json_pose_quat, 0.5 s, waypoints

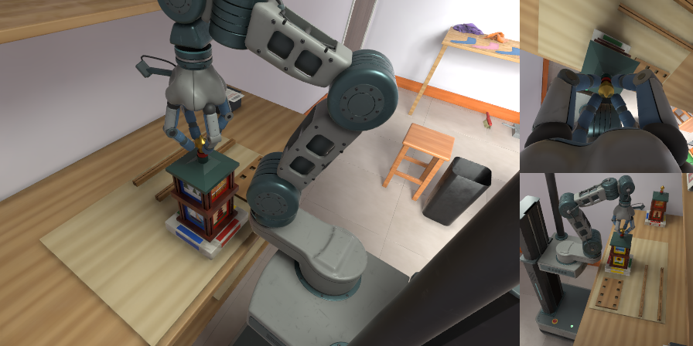R 385 68 304, 0 -1 -100, -32 -95 1, 32, tips 0 -26 157, 25 0 157, 0 25 157, -25 0 158. Base. Camera 31 381 655, 40 -61 -68, -80 -60 8
{"arm": {"position": [0.385, 0.068, 0.304], "rotation": [0.003, 0.987, -0.161, 0.000], "gripper": 0.032, "thumb": [0.000, -0.026, 0.157], "index": [0.025, 0.000, 0.157], "middle": [0.000, 0.025, 0.157], "ring": [-0.025, 0.000, 0.158]}, "base": [0.000, 0.000, 0.000]}

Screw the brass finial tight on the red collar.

{"arm": {"position": [0.385, 0.067, 0.304], "rotation": [0.000, 0.932, 0.362, 0.000], "gripper": 0.034, "index": [0.027, 0.000, 0.158], "middle": [0.000, 0.027, 0.158], "ring": [-0.026, 0.000, 0.158]}}
